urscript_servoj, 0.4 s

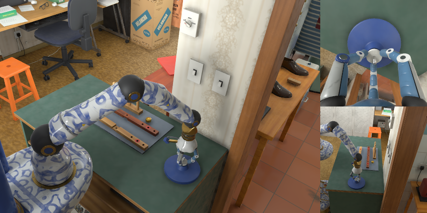R joints 35 53 3 80 -3 47 -35, 522 -296 67, 0 1 -100, 100 8 0, 34, tips 0 -24 147, 22 13 147, -22 13 147. Torso joints 580. Base. Camera -348 -728 1114, 65 44 -61, 61 -79 8
servoj([0.6057, 0.9245, 0.0515, 1.4022, -0.0485, 0.8253, -0.6185])
rq_move(195)
set_thumb([0.000, -0.024, 0.147])
set_index([0.022, 0.013, 0.147])
set_middle([-0.022, 0.013, 0.147])
set_torso([0.580])
set_base([0.000, 0.000, 0.0000])

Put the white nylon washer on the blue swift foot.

servoj([0.6052, 0.9351, 0.0509, 1.4016, -0.0490, 0.8151, -0.6182])
rq_move(200)
set_thumb([0.000, -0.023, 0.147])
set_index([0.020, 0.013, 0.146])
set_middle([-0.022, 0.013, 0.148])
